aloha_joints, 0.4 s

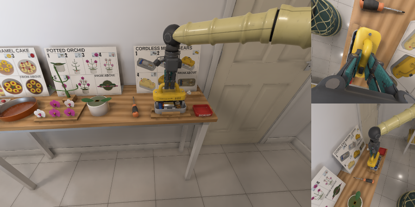R joints 124 19 64 90 -57 -78 -43, 755 39 165, 0 1 -100, 98 22 0, 19. Torso joints 503. Camera 136 13 515, 78 12 -61, 16 -99 0
[2.167, 0.334, 1.123, 1.573, -0.989, -1.366, -0.743, 0.17, 0.503]

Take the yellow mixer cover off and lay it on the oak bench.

[2.071, 0.222, 1.115, 1.365, -1.008, -1.368, -0.814, 0.00, 0.503]
